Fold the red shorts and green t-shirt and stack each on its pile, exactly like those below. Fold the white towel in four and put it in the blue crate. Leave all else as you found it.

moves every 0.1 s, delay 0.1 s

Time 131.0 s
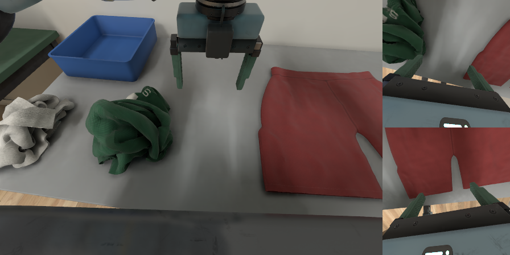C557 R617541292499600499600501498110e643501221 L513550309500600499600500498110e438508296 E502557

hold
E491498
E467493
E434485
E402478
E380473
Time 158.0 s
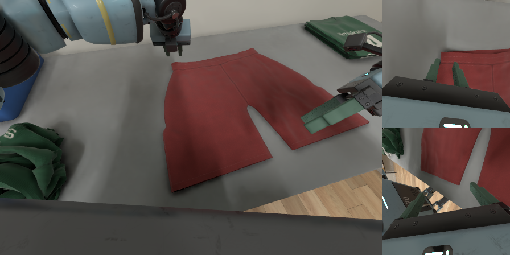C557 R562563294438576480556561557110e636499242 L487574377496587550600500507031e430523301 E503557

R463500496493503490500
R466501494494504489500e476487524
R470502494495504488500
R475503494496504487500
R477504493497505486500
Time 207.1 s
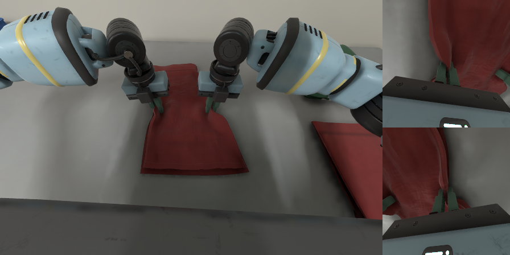C557 R518591326488599499599512504008e594544292 L477591325512599500599488502005e401533292 E503557

R499484500 L501483500
R499481500 L501481500
R499479500 L500480500
R500478500 L500479500
R500479500 L500478500
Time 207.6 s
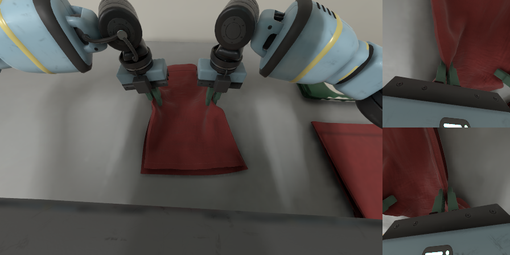C557 R517582326488599499599512504008e593539292 L478582326512599500599488503005e402528292 E503557

R500480500e498487501 L501480500
R500483500e500488500 L500483500
R499486500 L500486500
R499492499 L500492500
R500497500
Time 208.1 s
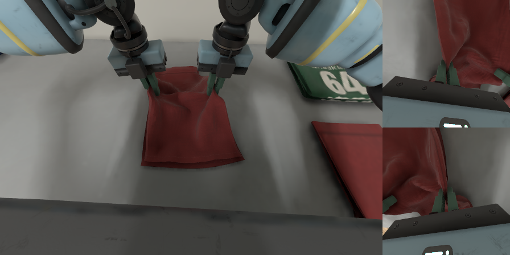C557 R517572326488599499599512504008e592534293 L478572326512599500599488503005e402524292 E503557

hold
hold
R502493502501500500500 L502493502501500500500
R504486505502501500500 L503486505502500500500
R505480507503501501500 L504481507502500500500
R505478508503501500500 L505478508503500500500
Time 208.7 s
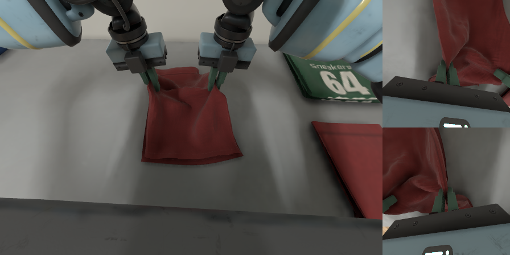C557 R518568327488599501599512504008e592532293 L479568327512599502599488502005e403522292 E503557

R506475509503501500500 L506474510503501500500
R506472509503502500500 L506472511503501500500
R508470510504502500500 L507471511504500500500e511481500
R508469511504502500500 L507469512505500500500
R508467511504502500500e498478497 L508467512505501500500
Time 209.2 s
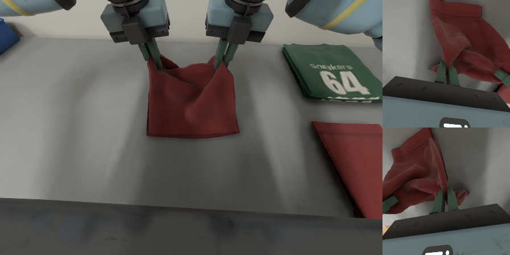C557 R521554332488599507599512502008e592524292 L482554332512599507599488501005e408515293 E503557

R508466511505502500500 L508466513504501500500
R508466512505502500500 L508466513504501500500
R508467512504502499500e497477494 L507467513505501500500
R508467511504502499500e497472492 L507467513505500500500
R508467510505502500500e496477494 L507468512504500500500
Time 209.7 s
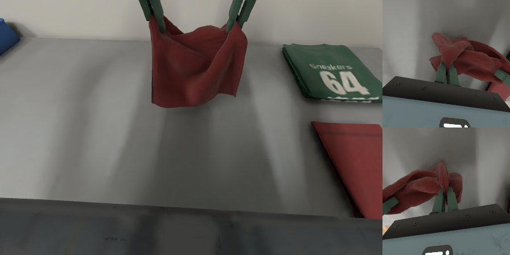C557 R526536339488598516599512499008e591513290 L486536340513598516599488498005e417506293 E503557

R507469510504502500500e495481494 L507469511504501500500
R507472511504501500500e493484496 L507472511504501500500
R506474510504501500500 L506474510504500500500
R506477508503502500500 L505476509503500500500
R505479506503502500500 L504480507503500500500
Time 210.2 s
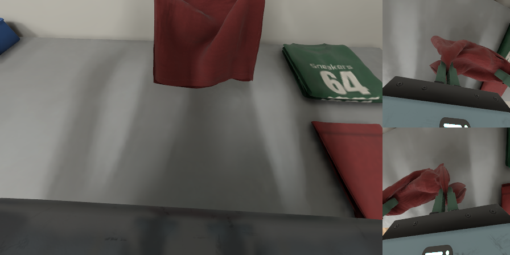C557 R530519345489597523599512497008e588502287 L490519346513597522599488496005e426497292 E503557

R504483505 L504484506503500500500
R502491503 L502491504
hold
hold
hold
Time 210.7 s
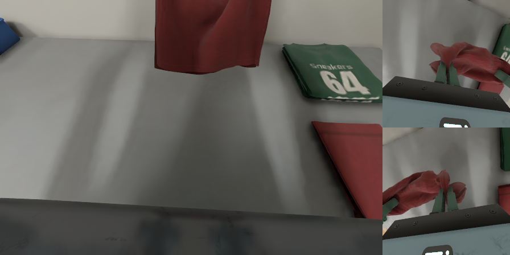C557 R531512347489596526599512496008e585499286 L491512349513596526599488496005e431494291 E503557

hold
hold
hold
B499499500
B498496500
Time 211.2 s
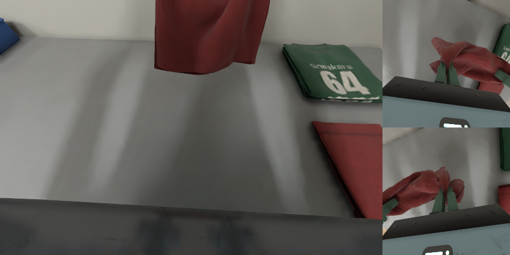C557 R531512347489596526599512496008e585499286 L491512349513596526599488496005e431494291 E503557

R501499499 B497493500
L501499499 B496490500
B495488501
B494485501
B492482501
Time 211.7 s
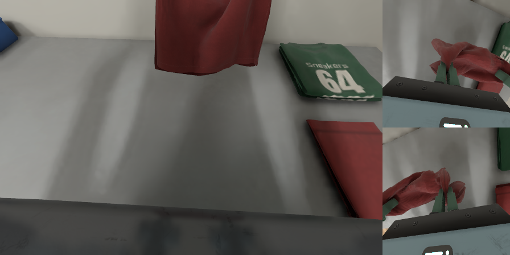C557 R532512347489596526599512495008e585499286 L491512349513596526599488496005e431494291 E503557

B491480501
B490478501
B489475500
B488473501
B488471501
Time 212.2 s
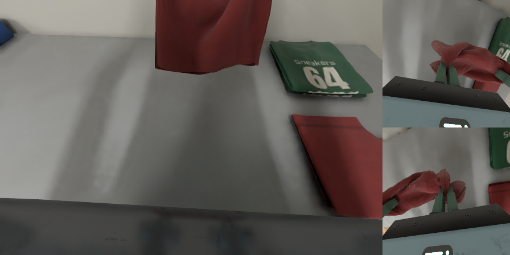C557 R532512347489596526599512495008e586499286 L491512349513596526599487496005e431494291 E503557

B487469501
B486467501
B485466501
B485465501
B484464502
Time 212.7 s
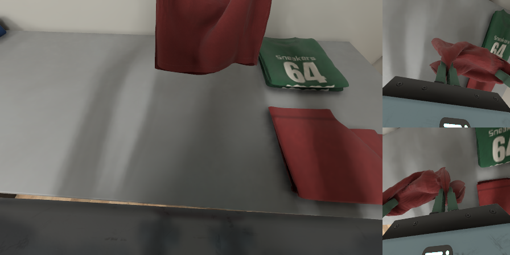C557 R532512347489596526599512495008e585499286 L491512349513596526599488496005e431494291 E503557

B484463502
B484462501
B483461501
B483461502
B483461502
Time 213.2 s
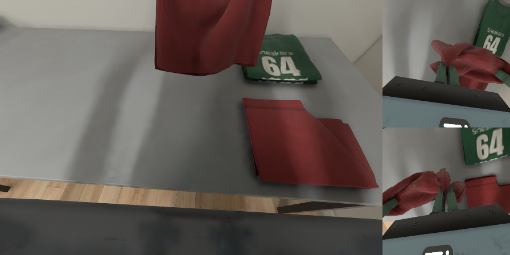C557 R531512347489596526599512495008e585499286 L491512349513596526599488496005e431494291 E503557

B483461501
B484462501
B484462501
B484463502
B484464502
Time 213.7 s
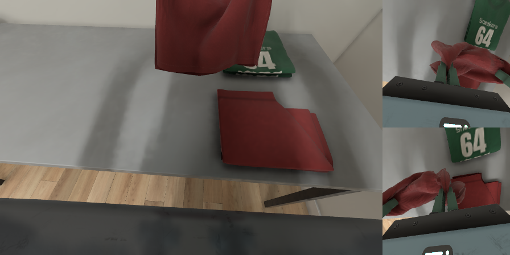C557 R531512347489596526599512496008e585499286 L491512349513596526599488496005e431494291 E503557

B485465501
B486466501
B486468501
B487470501
B488472501
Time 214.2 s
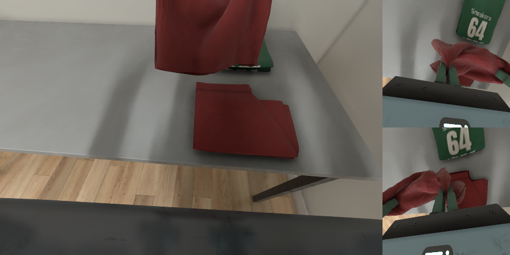C557 R531512347489596526599512496008e585499286 L491512349513596526599488496005e431494291 E503557

B489474501
B489476501
B490478501
B492481501
B493484501
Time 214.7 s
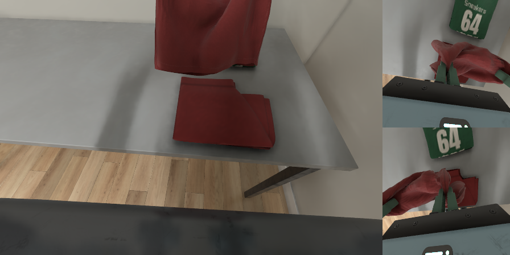C557 R531512347489596526599512496008e585499286 L491512349513596526599488496005e431494291 E503557

B494486500
B495488500
B496491500
B498495500
B499498500
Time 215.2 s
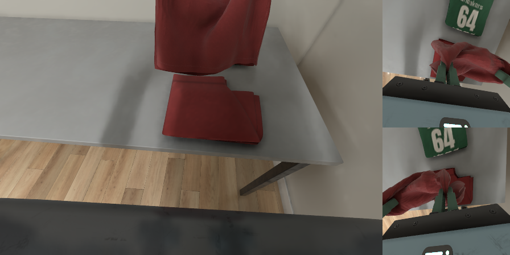C557 R531512347489596526599513496008e585499286 L491512349513596526599488496005e431494291 E503557

hold
hold
hold
hold
R500500500 L500500500
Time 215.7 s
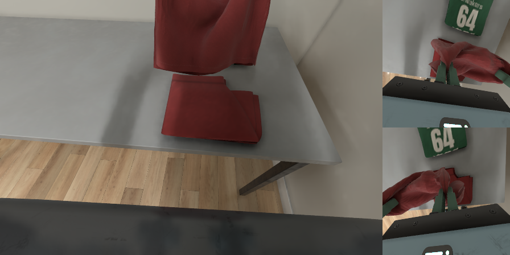C557 R531512347489596526599512496008e585499286 L491512349513596526599488496005e431494291 E503557

E499493
E496471
E493443
E490422
E490421
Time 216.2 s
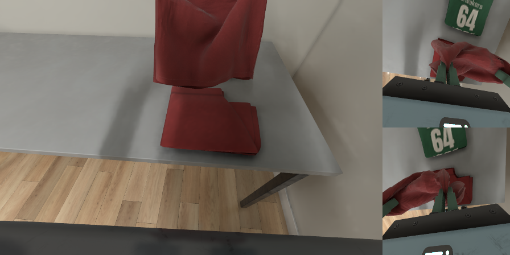C549 R529515345489596526599512497008e584502285 L489515346513596526599488498005e430497287 E502549

E492441
hold
hold
hold
hold
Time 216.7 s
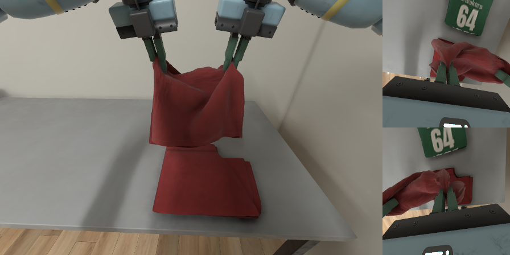C535 R526521342488596525599512501008e582507284 L485521342512596526599488501005e428503281 E500535

hold
hold
hold
hold
hold
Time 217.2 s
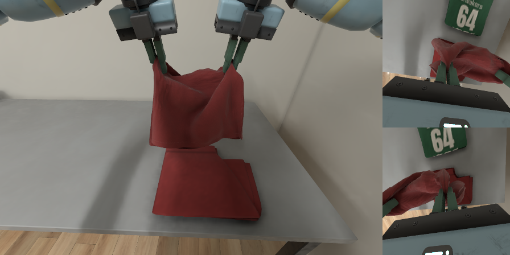C534 R525521342488596525599512501008e582507284 L485521342512596526599488501005e428503281 E500534

hold
hold
hold
R501500504501500502500 L501500504501500498500
R502500509502501505500 L501500509502499495500
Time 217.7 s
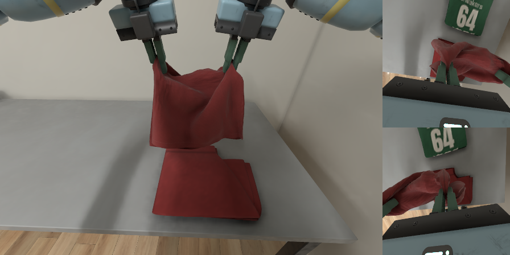C534 R525521342488596525599512501008e582507284 L485521342512596526599488501005e428503281 E500534

R503501513503502507500 L502501513503498493500
R502501515504502507500 L503501515504498493500
R503501517505502508500 L503501517504499492500
R504501518505502510500 L502501518504499490500
R504501520505502511500 L502501520505498490500
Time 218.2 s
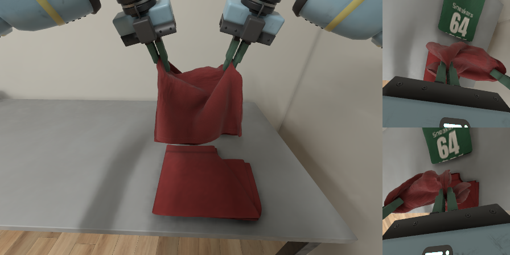C534 R527522351475591532596526499007e587512285 L487522350524591533596473502005e425507283 E500534

R504500521505502511500 L503501521505498490500
R504501521505502510500 L504500520505498489500
R504501521505502511500 L503500521505498488500
R504501521505503511500 L503500521505498489500
R504500520506503511500 L503501521505498489500
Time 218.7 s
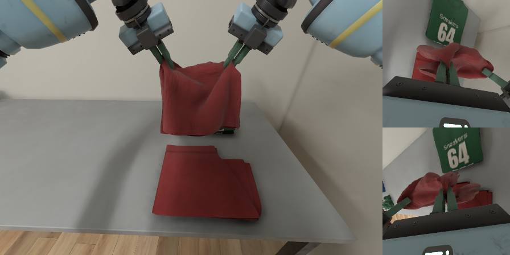C534 R529522361460582540590544498007e591517287 L488522361539582541590456503005e423512285 E500534

R504500519506502510500e508509501 L503500519505498490500
R504500519505502510500e507508500 L502500518505498490500
R504500517504502509500 L502500517505498491500
R503501515504502508500 L502500516504498492500
R503500513504501507500 L502499513503499493500
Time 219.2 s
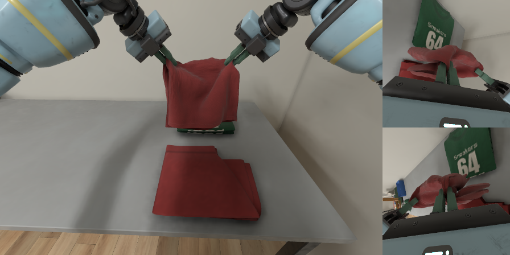C534 R531523373447569550579562499007e594524287 L489523372553568551579438501005e422519287 E500534

R503499510503501506500 L502500510503499494500
R501499505
R500499501 L499499501
hold
L500499500
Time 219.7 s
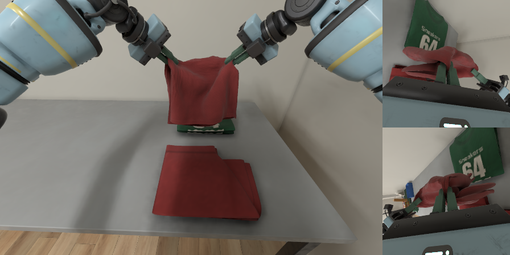C534 R532523376443563553574567500007e595526288 L490523376557563553574433500005e422521287 E500534

hold
hold
hold
hold
hold
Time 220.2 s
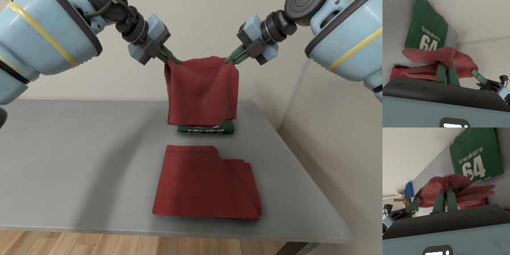C534 R532523376443563553575567500007e595526288 L490523376556563553574433500005e422521287 E500534

hold
R501504497 L499504496
R501509494 L497509493
R502513492 L496512492
R502514490 L496513491
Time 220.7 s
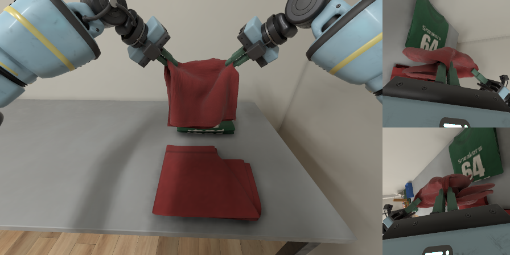C534 R532525375443563553575567500007e597528287 L490525375556563553575433500005e419522287 E500534

R502515489 L497516490
R501517489 L498517489
R501519489 L498519488
R502521488 L497521488
R502523488 L498522488
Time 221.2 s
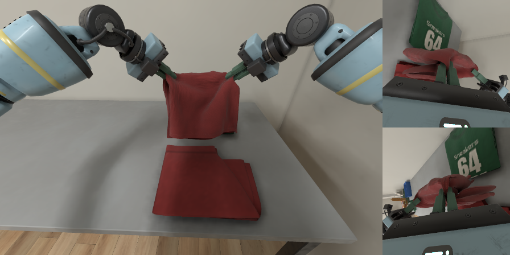C534 R532535368443563553575567501007e607536284 L489535368556563553575433500005e409529285 E500534

R501523487e516510492 L498523487
R501522486 L498522486e485507494
R502519485 L498520485
R502517484 L498516483
R501516482 L498515482
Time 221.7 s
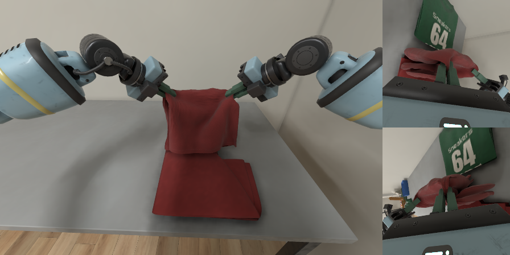C534 R532547360443563553574567501007e615542280 L488547360557563553574433500005e401533282 E500534

R501513481 L498513481
R501512480 L499512479
R501511479 L499511479
R502510478 L498510479
R501508478 L498509478
